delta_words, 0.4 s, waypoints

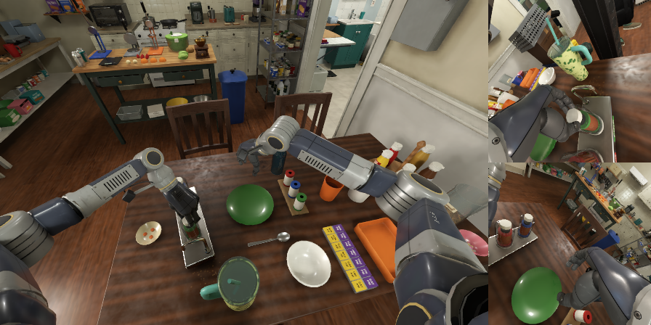R 16 488 459, 0 100 0, -58 0 81, 55, tips 15 12 124, 24 82 126, 6 82 125, -10 40 66, -21 39 60. L -196 601 320, 0 100 0, -83 0 55, 24, tips 19 -27 124, 23 -67 125, 6 -65 125, -10 -43 56, -22 -42 51. Base. Camera 777, 0 71 70, 100 0 0

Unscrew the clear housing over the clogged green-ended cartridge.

R near 1t500500500i500500500m501500500r500500500l501500499 L down 1 near 3 ccw 17 close 16t506457479i498525491m499520491r500500500l501501500 B500500500
